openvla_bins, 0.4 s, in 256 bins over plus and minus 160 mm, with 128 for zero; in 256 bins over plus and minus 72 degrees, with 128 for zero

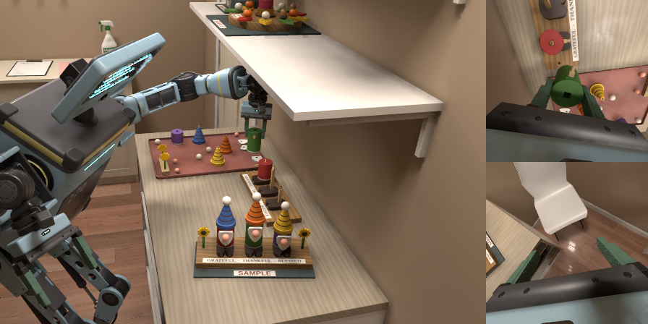R -342 233 909, 46 87 16, -48 40 -78, 110. L 45 -104 1745, -6 88 48, -99 -9 5, 51. Base. Camera 920, 5 -88 -48

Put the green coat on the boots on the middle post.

128 128 128 128 128 128 255 161 138 54 125 191 163 97 128 128 128
